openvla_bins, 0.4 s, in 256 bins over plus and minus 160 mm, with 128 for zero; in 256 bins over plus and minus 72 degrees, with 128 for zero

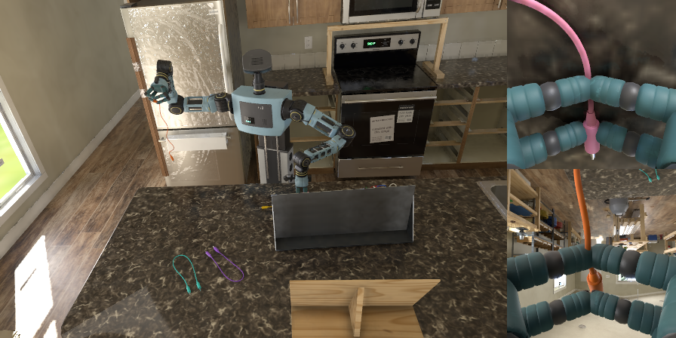R -485 -326 1808, -10 93 -36, 98 3 -20, 0, tips 19 -4 108, 19 5 108, -19 4 105, -19 -6 105. L 248 139 1888, 6 84 54, 4 -55 84, 0, tips 19 4 107, 19 -6 107, -19 -10 105, -19 10 105. Base. Camera 1146, -8 -84 -54

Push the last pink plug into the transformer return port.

128 128 128 128 128 128 1 128 128 128 128 128 128 128 128 128 128 128 128 139 109 96 130 132 132 1 128 128 128 128 128 128 128 128 128 128 128 128 128 128 128
